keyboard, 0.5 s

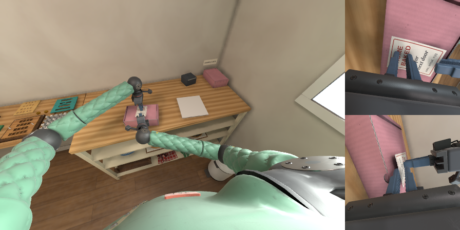R -222 620 521, -29 25 92, -2 -97 26, 12. L -232 625 604, 0 100 -3, 8 -3 -100, 17. Base. Head -15 49. Camera 713, 0 76 65, 100 0 0

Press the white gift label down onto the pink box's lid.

R> d5 r5 s17
